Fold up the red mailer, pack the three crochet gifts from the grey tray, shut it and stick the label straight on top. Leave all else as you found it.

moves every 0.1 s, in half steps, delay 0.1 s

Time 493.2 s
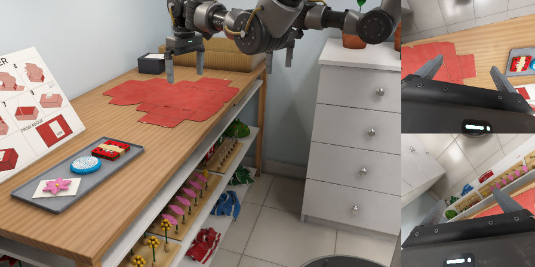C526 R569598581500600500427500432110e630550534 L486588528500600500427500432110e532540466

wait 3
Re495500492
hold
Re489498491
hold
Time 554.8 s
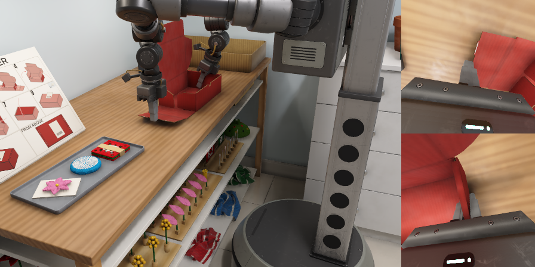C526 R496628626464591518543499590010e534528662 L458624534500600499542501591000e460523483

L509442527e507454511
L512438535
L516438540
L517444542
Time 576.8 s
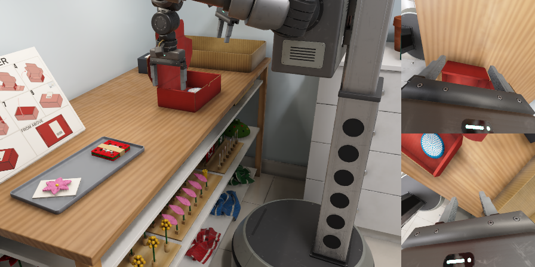C526 R521583643482598509452483586051e569493682 L468604551500600500410500543099e462511495

L434510376500502500500
L430516373500502500500
L428520375500504500500
L429522377498504500500e523516413
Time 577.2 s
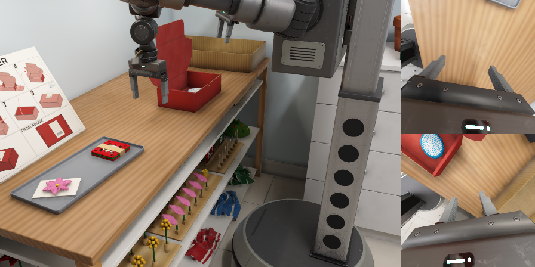C526 R521583644481598509452483586051e569493682 L455606525500600500411500545099e464514470

L432524387498504500500e522514427
L434524392e521516437
L441524404500504502500e517518454
L446522413
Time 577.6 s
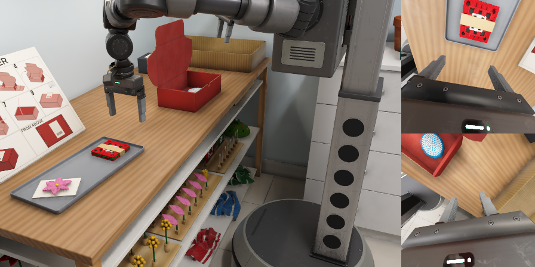C526 R521583644482598509452483586051e569493682 L440611502501600500412501547099e468517453

L456516430498502502500
L466512447498502500500
L481506470
hold
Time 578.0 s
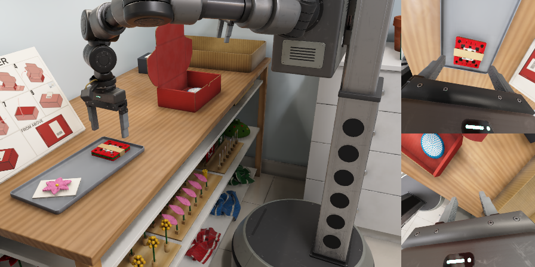C526 R521583643482598509452483586051e569493682 L431615486501600500413501549099e471520448

L500500500
hold
hold
hold
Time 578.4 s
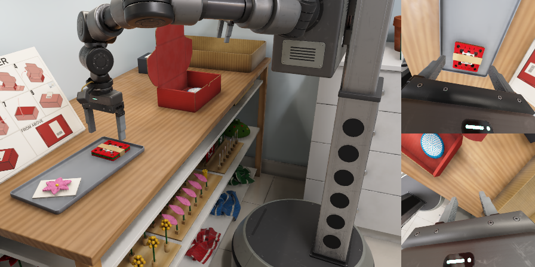C526 R521583644482598509452483586051e569493682 L430615485501600500413501549099e471521447

L503510506500498500500
L505520508
L505530510500496500500e496526500
L503536508
L502544504
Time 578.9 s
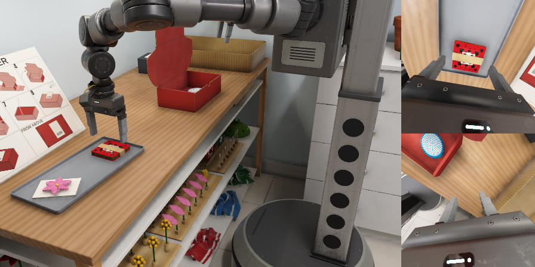C526 R521583644482598509452483586051e569493682 L431619486500600500412501548099e470523448

L502546502
L502536500
L500524500
hold
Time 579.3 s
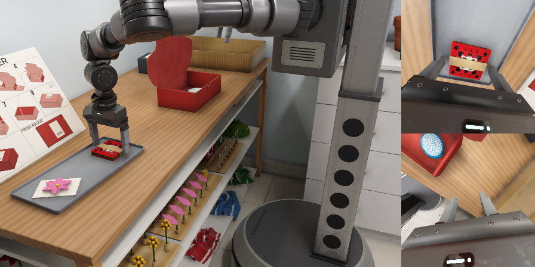C526 R521583644482598509452483586051e569493682 L432627487501600500412501547099e469528449

L500504500
hold
L500502500500500500471
L500500500
hold
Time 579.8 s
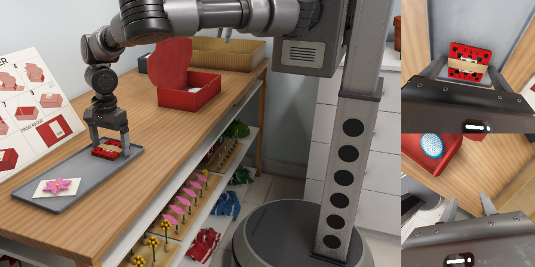C526 R521583644482598509452483586051e569493682 L431629487501600500412501547099e469529450

hold
hold
hold
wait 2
L502482500
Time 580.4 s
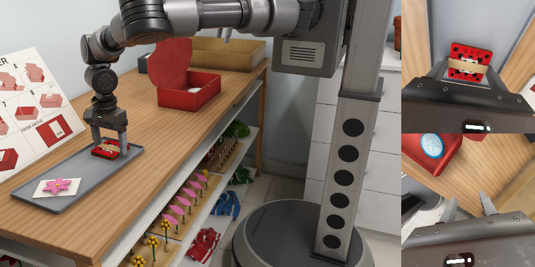C526 R521583644482598509452483586051e569493682 L431629487501600500412501547083e469529450

L502466502
L510456515
L520460534500498500500
L539462564
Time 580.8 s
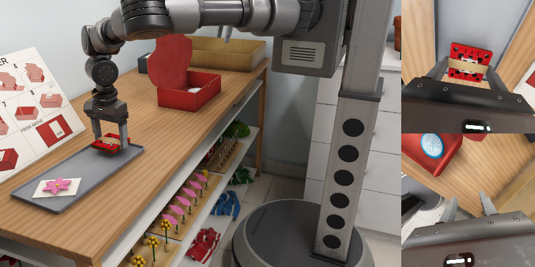C526 R521583643482598509452483586051e569493682 L433623489500600500412500547083e469527449

L554462591e486476536
L569464615500498500500e477476563
L577464633e472476579
L584468642e470476600
